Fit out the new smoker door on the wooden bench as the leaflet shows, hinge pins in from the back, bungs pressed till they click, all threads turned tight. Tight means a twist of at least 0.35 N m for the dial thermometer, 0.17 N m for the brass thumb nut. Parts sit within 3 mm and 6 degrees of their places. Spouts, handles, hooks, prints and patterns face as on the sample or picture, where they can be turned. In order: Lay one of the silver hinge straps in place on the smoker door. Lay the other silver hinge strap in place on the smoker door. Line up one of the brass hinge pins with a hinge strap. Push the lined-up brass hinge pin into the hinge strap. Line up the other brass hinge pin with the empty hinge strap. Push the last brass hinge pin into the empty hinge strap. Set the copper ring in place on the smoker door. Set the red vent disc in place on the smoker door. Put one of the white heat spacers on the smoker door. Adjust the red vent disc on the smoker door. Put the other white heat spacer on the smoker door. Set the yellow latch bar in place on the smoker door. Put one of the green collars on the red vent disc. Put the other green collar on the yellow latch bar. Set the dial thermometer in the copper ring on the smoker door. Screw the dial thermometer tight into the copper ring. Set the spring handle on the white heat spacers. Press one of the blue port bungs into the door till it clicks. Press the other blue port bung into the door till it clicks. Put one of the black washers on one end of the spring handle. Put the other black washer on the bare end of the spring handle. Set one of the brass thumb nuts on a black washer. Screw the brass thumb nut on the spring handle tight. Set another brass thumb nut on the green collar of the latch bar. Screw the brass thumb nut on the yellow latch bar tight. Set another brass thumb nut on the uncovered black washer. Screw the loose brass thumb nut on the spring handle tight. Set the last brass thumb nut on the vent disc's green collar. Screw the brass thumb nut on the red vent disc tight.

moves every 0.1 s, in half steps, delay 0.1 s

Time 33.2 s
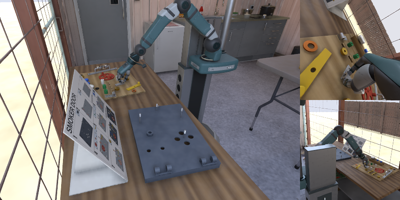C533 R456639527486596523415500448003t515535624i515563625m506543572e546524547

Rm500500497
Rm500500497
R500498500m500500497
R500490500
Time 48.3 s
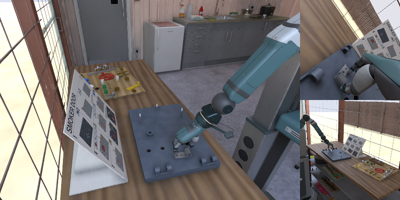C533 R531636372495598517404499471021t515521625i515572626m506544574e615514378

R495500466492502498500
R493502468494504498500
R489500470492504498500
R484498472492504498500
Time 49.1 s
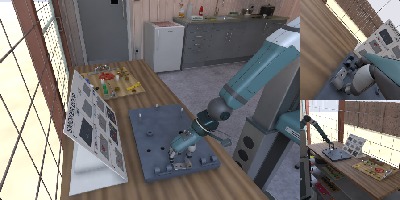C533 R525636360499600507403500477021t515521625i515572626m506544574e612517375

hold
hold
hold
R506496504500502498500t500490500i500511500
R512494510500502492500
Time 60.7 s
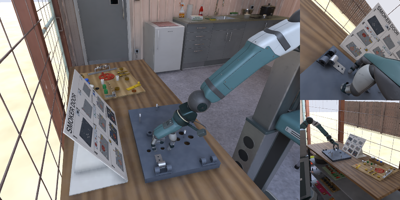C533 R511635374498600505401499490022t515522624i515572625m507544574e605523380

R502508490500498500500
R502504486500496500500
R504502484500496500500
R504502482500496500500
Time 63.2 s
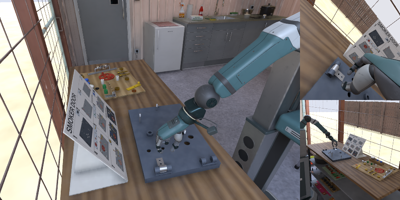C533 R514623363498600505402499483012t515529624i516567625m506544573e613516376

R500480500
R500490500
hold
hold
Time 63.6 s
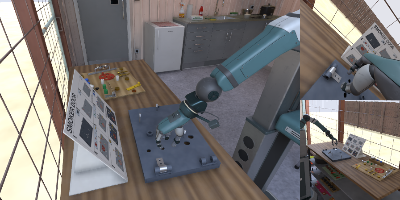C533 R514619363498600505402499483017t515524624i516569625m507544574e614515376

hold
hold
B497500501
B491500501
B483500500
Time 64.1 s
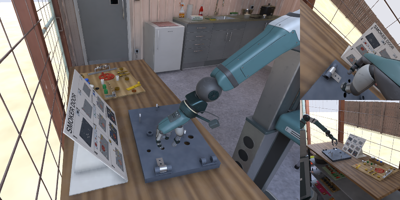C533 R514619363498600505402499483017t515524624i516569625m507544574e614515377

B476500500
B470500500
B465500500
B459500500
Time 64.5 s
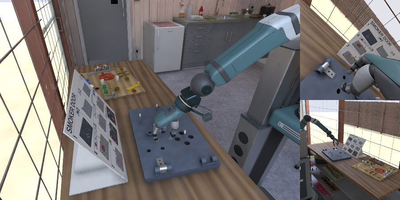C533 R511619372498600505402499482017t515524624i516569625m507544574e611515386

B453500500
B448500500
B444500500
B441500500
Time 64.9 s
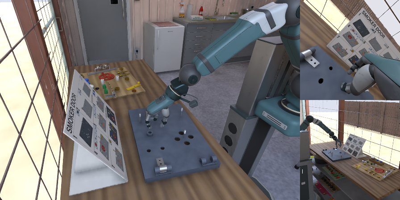C533 R503619394498600505402499482017t515524624i516569625m507544574e602515411

B437500500
B433500500
B431500500
B430500500
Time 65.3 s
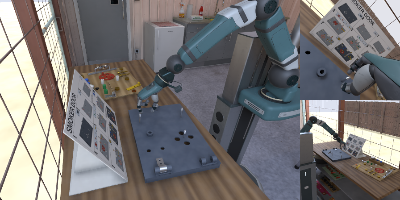C533 R493619421498600505402499482017t515524624i516569625m507544574e592515438

B429500500
B429500500
B429500500
R500500500 B430500501
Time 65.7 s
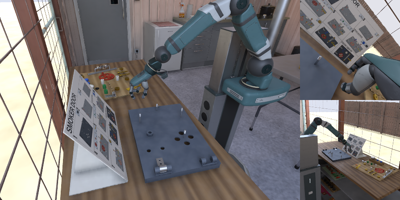C533 R483619451498600505402499482017t515524624i516569625m507544574e582515468

B431500501
B433500500
B436500500
B440500500
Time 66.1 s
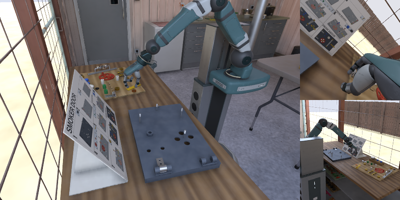C533 R474619476498600505402499482017t515524624i516569625m507544574e574515490

B444500500
B449500500
B453500500
B459500500
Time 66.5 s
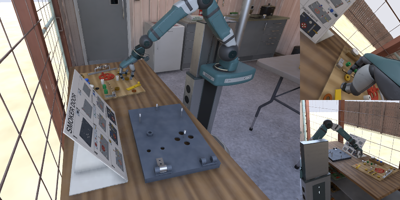C533 R465619500498600505402499482017t515524624i516569625m507544574e565515513

B464500500
B470500500
B477500500
B484500500
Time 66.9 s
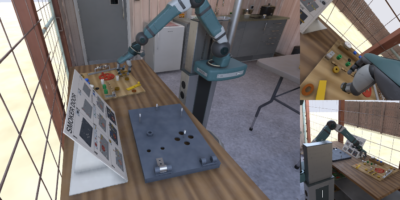C533 R459619516498600505402499482017t515524624i516569625m507544574e559515531

B490500500
hold
hold
hold
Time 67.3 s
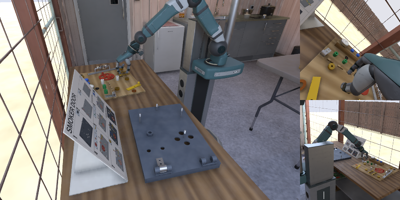C533 R458619520498600505402499482017t515524624i516569625m507544574e558515533

hold
hold
hold
R500500498500500500500
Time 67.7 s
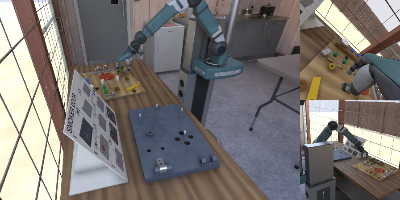C533 R458619520498600505402499482017t515524624i516569625m507544574e558515533

R496502488
R488506474498498500500
R481512450498494500500
R473518432496494498500
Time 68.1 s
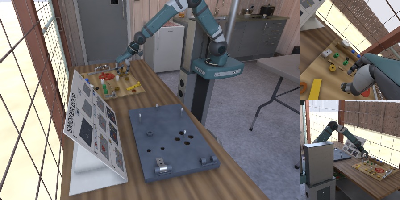C533 R457620515498600504402499481017t515524624i516569625m507544574e556517531

R469520421496494498500
R469518419496494500500
R473516428496494500500
R477514440496496500500
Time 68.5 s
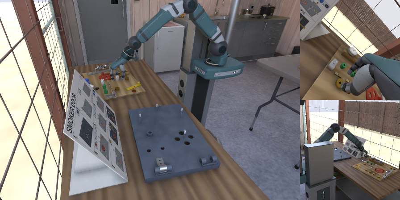C533 R451623501500600502403500477017t515524624i516569625m507544574e550523526

R485510458
R490506472498498500500
hold
R500500496
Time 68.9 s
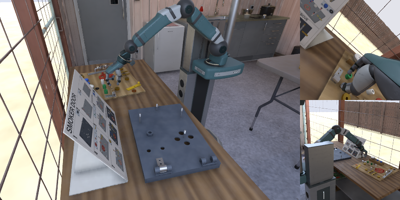C533 R447626491500600500403500474017t515524624i516569625m507544574e547528522

hold
hold
R500516494498500500500
R498536488498502500500
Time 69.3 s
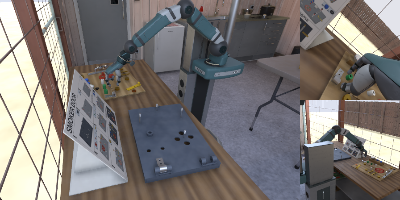C533 R447627490500600499403500474017t515524624i516569625m507544574e546529521

R498550486496502500500
R498556488
R500544494
R500528498
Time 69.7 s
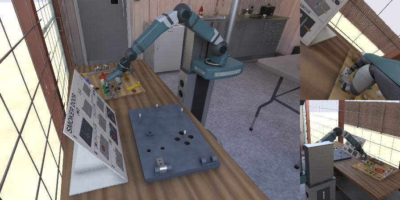C533 R446638488500600498403500475017t515524624i516569625m507544574e542534519

hold
R500502500
Rt500504500i500496500
hold
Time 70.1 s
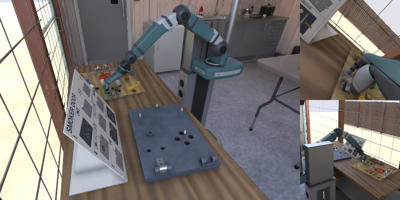C533 R446640487500600498403500475017t515524624i516569625m507544574e542535519

Ri500499500
Rt500503500i500502500
Rt500501500i500497500
Rt500504499i500493499m500500498
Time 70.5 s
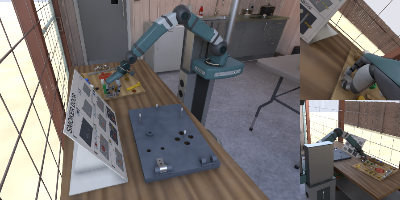C533 R446639487500600498403500475012t515528624i516568625m507544574e542535519

Rt500504499m500500497
Rt500506499i500493499m500500497
Rt500506499i501494499m500500497
Rt500508498i501493498m500500497
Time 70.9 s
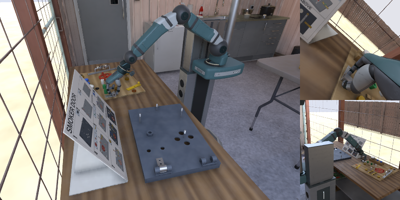C533 R446640487500600498403500475008t515530624i515562625m507544571e542535519

Rt501510498i502491497m500500497
R500498500t501511498i501490497
R500490500t501511497i501489497m500500498
R502476500t501513496i501488496m500500498
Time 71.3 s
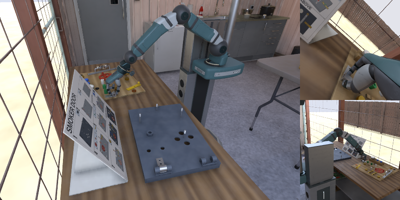C533 R446639487500600498403500475007t515531624i515562625m507544568e542535519

R508448500t501514496i502486496
R516422498t501515496i502485495m500500498
R536414497500498500500t502516495i503483494
R558420493500496498500
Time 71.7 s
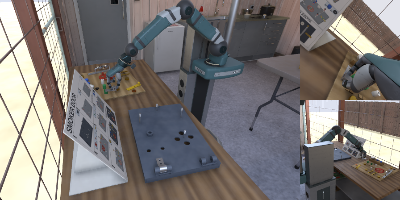C533 R449627487500600497403499475006t515532624i515562625m507544566e546529520

R582448491500494498500t502518494i503482493m500501498
R600478490500492500500
R608498488500492500500t502520493i504481493
R606506486500492498500
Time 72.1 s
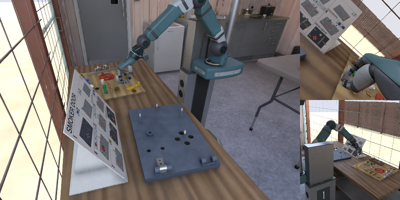C533 R468617485500600497405499470006t515532624i515561625m507545564e560515522

R600514486500490498500
R588518490500490498500
R564516491
R538510493500496498500
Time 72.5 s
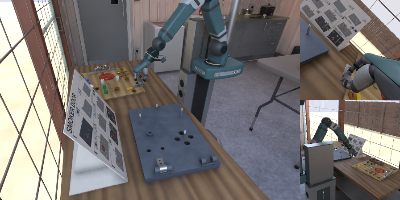C533 R489621483500600497407499464006t514532624i519561625m507545564e573508523

R518506494
hold
Rt504520493m500500499
hold
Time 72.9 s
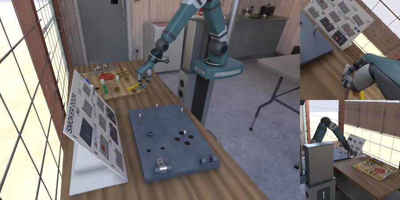C533 R492622483501600498407500463006t514532624i519561625m507545564e574507523

hold
B504500500
Rt505520493i500481493 B512500500
B521500499
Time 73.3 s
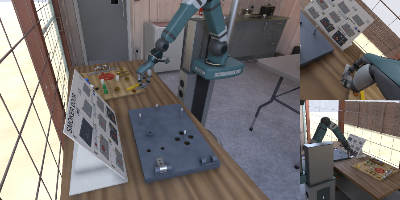C533 R492622481501600497407500463006t515532624i518561625m507545563e575507521

B529500499
B536500498
B543500498
B549500498
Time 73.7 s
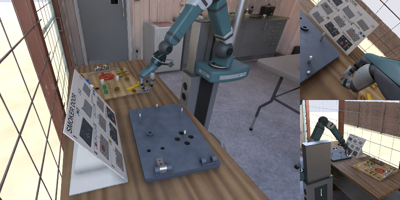C533 R497622466501600497407500463006t518532624i515561625m507545563e580507507

B555500498
B560500498
Rt500520493 B563500498
B566500497
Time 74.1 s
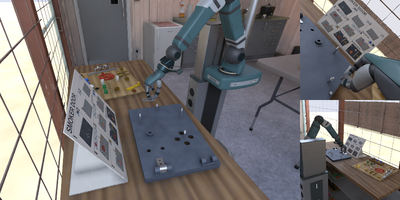C533 R504622446501600498407500464006t518532624i515561625m507545563e586507489

B569500497
B570500497
B569500497
B568500497
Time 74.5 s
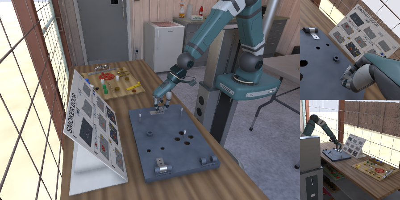C533 R515622414501600498406500465006t518532624i515561625m507545563e598507454

B566500497
B563500498
B558500498
B553500498
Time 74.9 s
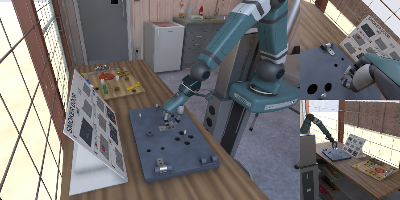C533 R522622391501600498406500465006t518532624i515561625m507545563e605507433

Rt500519493 B548500498
B541500498
B534500499
B526500499
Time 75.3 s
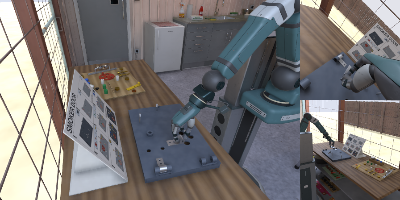C533 R528622373501600498406500466006t517532624i515561625m507545563e611507413

B518500499
B510500500
hold
hold
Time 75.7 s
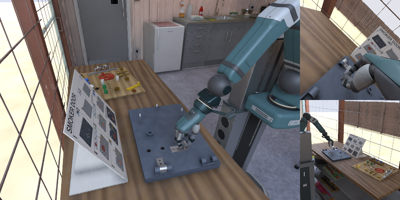C533 R530622366501600498406500466006t517532624i515561625m507545563e614507405

hold
hold
R504512494500498500500t499519493
R506524492
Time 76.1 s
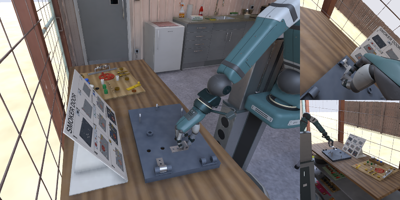C533 R530622366501600498406500466006t517532624i515561625m507545563e614507405

R504528494500498500500
R502522496
R502512498
hold
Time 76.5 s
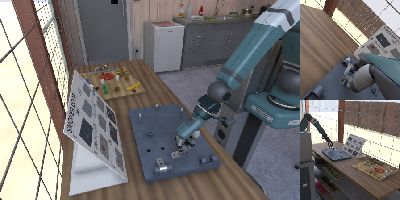C533 R531627365501600498407500465006t514532624i515561625m507545563e611509403

hold
hold
R500508502
R502520502
R502528502t503519493
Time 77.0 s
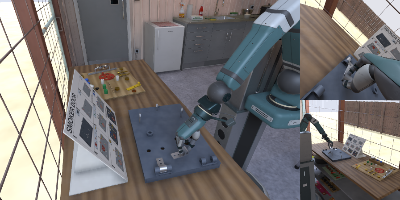C533 R531628365501600498407500465006t514532624i515561625m507545563e610510403

R504528502
R502522500
R500516500t502515496i503485495
Rt500505499i501495499
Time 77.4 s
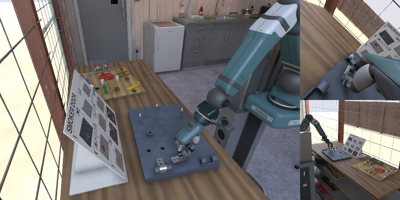C533 R532634365501600498406500465006t515532624i515561625m507545563e607512401

R500498500t500499500i500501500
R502496500t499497500i499503500
R500494500t500495500i500504500
R500496500t500483500i500517500m500499505
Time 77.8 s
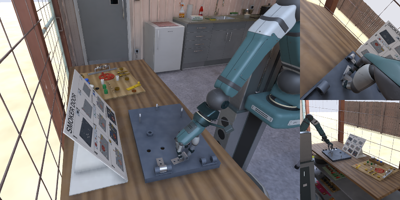C533 R532635365501600498406500465010t514530624i515564626m507545563e606512401

Rt501482500i500518500m500499504
Rm499500506
Rm499500506
Rt500498500i500501500m500500506
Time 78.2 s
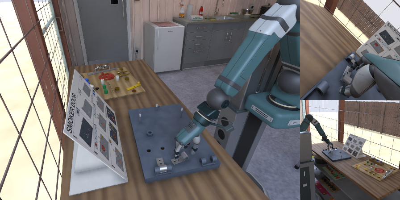C533 R532634365501600498406500465035t515513624i515581626m507544567e606512401

R500500498
R500498488502498494500m500500502
R500498480504496488500
R502498474506494486500
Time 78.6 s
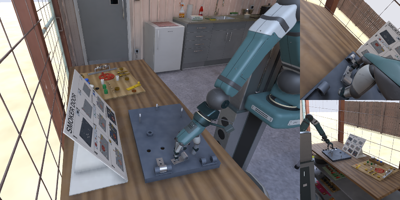C533 R532634364503600498407502464037t515511624i515582626m507544573e606512401

R500500476506494486500m500500501
R498506488
R496510500502500498500
R494506508500502500500
